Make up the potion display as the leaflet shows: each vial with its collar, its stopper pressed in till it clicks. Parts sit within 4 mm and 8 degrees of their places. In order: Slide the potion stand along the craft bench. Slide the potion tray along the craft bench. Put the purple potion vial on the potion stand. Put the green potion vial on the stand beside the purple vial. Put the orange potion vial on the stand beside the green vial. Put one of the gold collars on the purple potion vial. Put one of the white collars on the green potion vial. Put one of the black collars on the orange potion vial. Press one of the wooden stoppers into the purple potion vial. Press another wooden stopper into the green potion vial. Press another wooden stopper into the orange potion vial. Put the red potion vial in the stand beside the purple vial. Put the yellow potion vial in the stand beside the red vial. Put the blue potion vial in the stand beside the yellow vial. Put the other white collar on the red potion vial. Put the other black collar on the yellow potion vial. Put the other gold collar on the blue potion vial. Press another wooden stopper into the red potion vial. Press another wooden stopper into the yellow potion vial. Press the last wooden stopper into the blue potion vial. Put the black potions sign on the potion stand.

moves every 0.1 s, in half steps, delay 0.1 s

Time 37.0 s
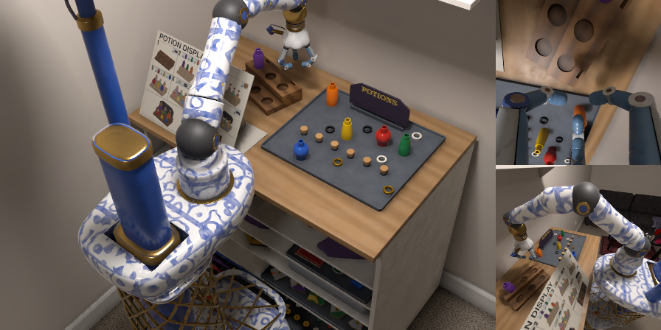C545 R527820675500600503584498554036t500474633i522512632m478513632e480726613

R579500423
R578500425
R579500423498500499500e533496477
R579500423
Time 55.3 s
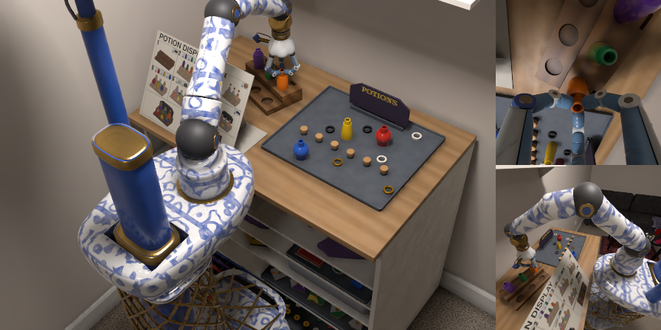C545 R513827677500600500585500553014t500484632i513507632m488507632e474726615

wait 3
Rm510493492
Rt500505497i493496496m508495495
Rt500502499i498499499m503498498
R500498497498500499500t500499500i501500500m500501500
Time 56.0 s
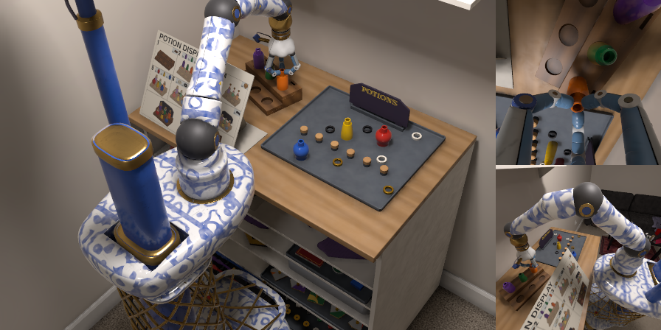C545 R513827677500600500585500553014t500484632i513507632m488507632e474726615

R500496497t500499500i501501500m499501500
R500496500t500498500i501501500m498501500
R500496500t500498499i502501499
R500494500t500494499i505503499m494503499
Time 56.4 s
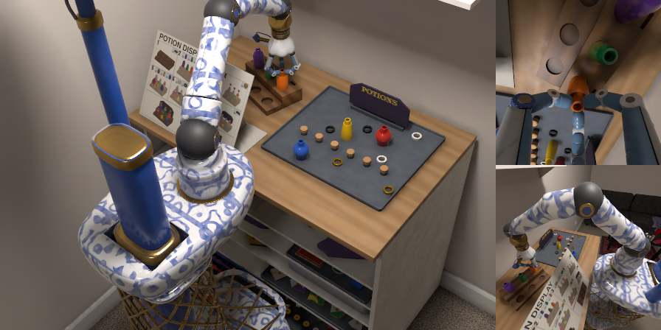C545 R513826676500600499585500553018t500482632i514508633m486508633e474726615

R500484500t500490501i509506500m490506500
R503476495t500492501
R514472470500496500500
R527472441500492500500
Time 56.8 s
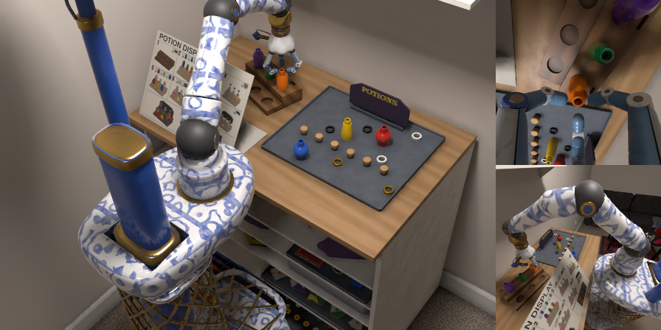C545 R514823676500600499585500553036t500473633i522512632m478513633e474725614

R536480418500488500500
R543490408500488500500i501500500
R545496405500488500500
R545498402497486500500
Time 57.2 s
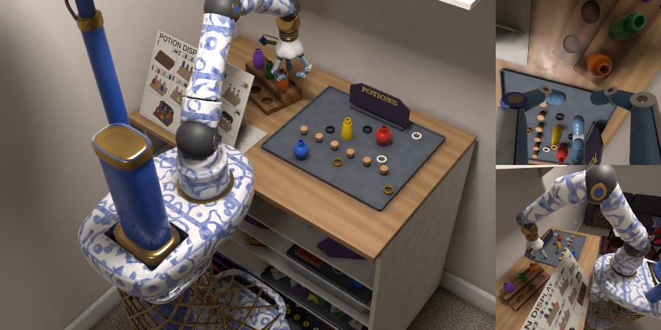C545 R521819661500600500581500559040t500472633i524514632m476514633e476715605

R545500402497486500500
R544500404498486499500
R545500402498488499500
R547502403498488499500
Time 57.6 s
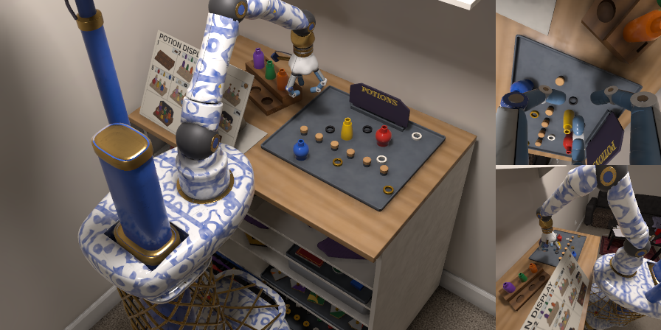C545 R530819640500600500574500567040t500472633i524514632m476514633e480709594

R545508405497488500500
R544512404497486500500
R543522405500486500500
R543532408500488500500
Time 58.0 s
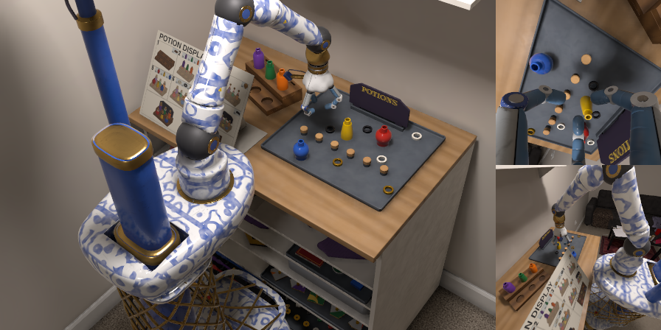C545 R539820619500600500567500574040t500472633i524514632m476514633e485706585

R541544414498490499500
R537556423498490499500
R531574436498492499500
R524584453498494499500
